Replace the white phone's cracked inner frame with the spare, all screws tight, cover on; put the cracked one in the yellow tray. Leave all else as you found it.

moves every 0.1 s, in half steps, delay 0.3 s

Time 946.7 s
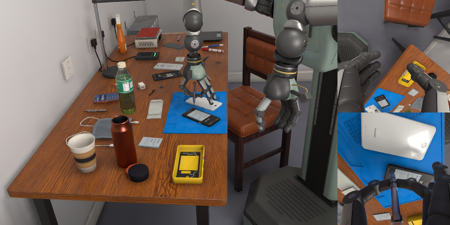C530 R513672586498600490598500480005t500487629i523581644m500510631r477581644e520571660 L563635465484598493411483459053t500536645i523466646m500466646r477466646e641552442

R501498503499390502500
R500500504500388500500
R498498503500390500500
R498498503499388502500
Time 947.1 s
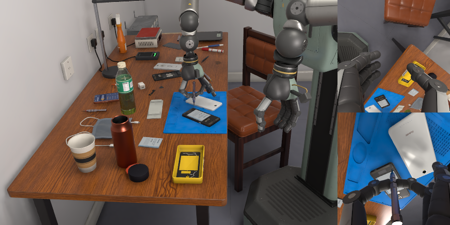C530 R513672587506600493574500567005t500487629i523581644m500510631r477581644e520570659 L563635465484598493411483459053t500536645i523466646m500466646r477466646e641552442

R499498502499388502500e492498474
R499498502500390500500
R497498501500390500500
R496498500500388500500
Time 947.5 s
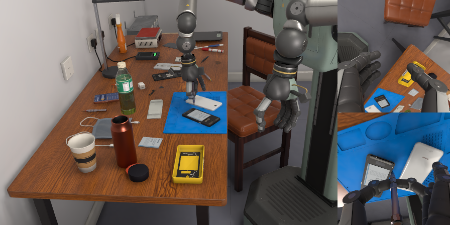C530 R513672587509600499510500599005t500487629i523581644m500510631r477581644e518568654 L563636465484598493411483459053t500536645i523466646m500466646r477466646e641552442

R498498499500388500500
R499498497498390499500
R501498498498390499500
R501498498499396502500
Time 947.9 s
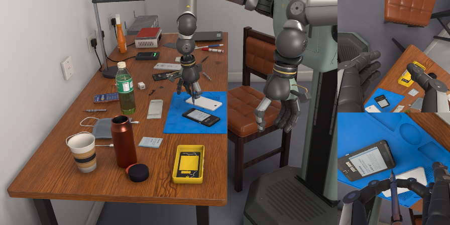C530 R511672587506600507426500567005t500487629i523581644m500510631r477581644e517565647 L563636465484598493411483459053t500536645i523466646m500466646r477466646e641552442

R500498500499436502500
R502500501500478500500
hold
R501500503500500500500
